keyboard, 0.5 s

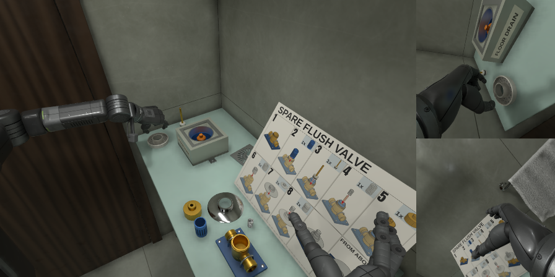R 166 331 205, 15 2 99, 98 -11 -15, 96, tips 15 -12 123, 21 106 124, 4 106 125, -13 107 122, -28 104 102. L -246 569 787, -19 86 48, -93 0 -36, 33, tips 15 -14 124, 15 -80 125, 7 -44 75, -10 -40 66, -21 -39 59. Base. Camera 636, -4 62 78, 100 7 0

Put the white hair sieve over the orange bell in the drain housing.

L> d1 f28 x1
